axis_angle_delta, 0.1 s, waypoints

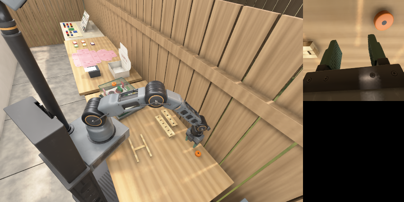R 406 -436 873, 0 1 -100, -29 -96 0, 54. Base. Camera -200 -493 1691, 62 40 -67, 59 -80 6

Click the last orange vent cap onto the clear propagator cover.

position: -0.3 -6.1 -1.5; rotation: -0.60 -0.55 -0.58 0.4
base: 0.0 0.0 0.0
